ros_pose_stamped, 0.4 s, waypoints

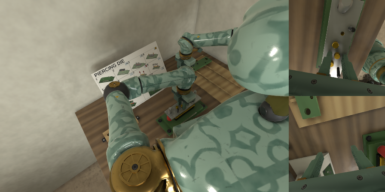R 564 -160 115, 0 0 -100, -97 -26 0, 68. L 363 -42 108, -2 0 -100, -97 -25 2, 24. Base. Camera -12 215 779, 60 -12 -79, -33 -94 -12
right_pose: {position: {x: 0.5641, y: -0.1597, z: 0.1146}, orientation: {x: -0.794, y: 0.608, z: 0.000, w: 0.000}}
right_gripper: {position: 0.0679}
left_pose: {position: {x: 0.3629, y: -0.0418, z: 0.1077}, orientation: {x: 0.792, y: -0.611, z: -0.009, w: 0.007}}
left_gripper: {position: 0.0242}
base: {forward: 0.0000, left: 0.0000, turn_left: 0.000}

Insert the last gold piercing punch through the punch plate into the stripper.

right_pose: {position: {x: 0.5640, y: -0.1594, z: 0.1147}, orientation: {x: -0.794, y: 0.608, z: 0.000, w: 0.000}}
left_pose: {position: {x: 0.3704, y: 0.0011, z: 0.1587}, orientation: {x: 0.758, y: -0.653, z: -0.008, w: 0.007}}
